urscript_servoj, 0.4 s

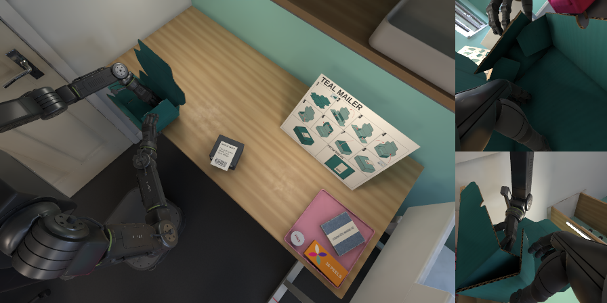R joints 10 24 -56 98 -71 -24 75, 479 12 883, 75 19 -63, 43 58 69, 66, tips 12 0 105, 20 77 106, 3 79 105, -11 79 102, -22 77 91. L joints 44 17 -37 41 79 -70 -98, 573 144 812, 11 -6 -99, 5 100 -6, 81, tips 12 12 101, 17 -87 105, 4 -85 105, -11 -86 102, -24 -85 88. Torso joints 814. Base. Camera 273 -484 1736, 29 18 -94, 53 -85 1
servoj([0.1745, 0.4220, -0.9845, 1.7083, -1.2418, -0.4218, 1.3013]) # right
rq_move(47) # right
set_thumb([0.012, 0.000, 0.105]) # right
set_index([0.020, 0.077, 0.106]) # right
set_middle([0.003, 0.079, 0.105]) # right
set_ring([-0.011, 0.079, 0.102]) # right
set_little([-0.022, 0.077, 0.091]) # right
servoj([0.7666, 0.2900, -0.6465, 0.7156, 1.3793, -1.2204, -1.7133]) # left
rq_move(0) # left
set_thumb([0.012, 0.012, 0.101]) # left
set_index([0.017, -0.087, 0.105]) # left
set_middle([0.004, -0.085, 0.105]) # left
set_ring([-0.011, -0.086, 0.102]) # left
set_little([-0.024, -0.085, 0.088]) # left
set_torso([0.814])
set_base([0.000, 0.000, 0.0000])

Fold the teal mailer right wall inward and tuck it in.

servoj([-0.0194, 0.3140, -0.9093, 1.7318, -1.4861, -0.5884, 1.5570]) # right
rq_move(28) # right
set_thumb([0.012, -0.003, 0.105]) # right
set_index([0.018, 0.083, 0.105]) # right
set_middle([0.003, 0.081, 0.105]) # right
set_ring([-0.011, 0.082, 0.102]) # right
set_little([-0.023, 0.081, 0.089]) # right
servoj([0.7765, 0.2752, -0.6555, 0.6704, 1.3683, -1.2124, -1.7309]) # left
rq_move(35) # left
set_thumb([0.010, 0.010, 0.101]) # left
set_index([0.018, -0.087, 0.105]) # left
set_middle([0.005, -0.078, 0.107]) # left
set_little([-0.024, -0.085, 0.087]) # left
set_base([0.000, 0.000, -0.0001])
